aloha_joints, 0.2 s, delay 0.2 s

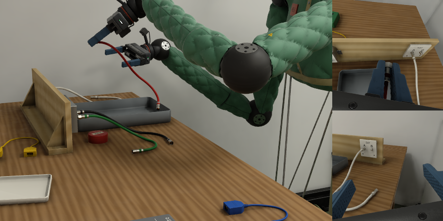R joints 1 16 14 125 57 -49 136, 725 -349 135, 91 41 -7, 41 -87 26, 110. L joints 70 32 -68 113 29 -85 -115, 843 18 246, 79 -9 -60, -11 -99 0, 10. Torso joints 641. Camera 977 1632 452, -21 -94 -25, -98 22 0
[1.221, 0.550, -1.183, 1.980, 0.507, -1.491, -2.007, 0.09, 0.019, 0.276, 0.251, 2.175, 0.989, -0.853, 2.371, 1.00, 0.641]

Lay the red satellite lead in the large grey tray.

[1.140, 0.534, -1.243, 1.893, 0.432, -1.381, -1.997, 0.00, 0.019, 0.276, 0.251, 2.175, 0.989, -0.853, 2.371, 1.00, 0.641]
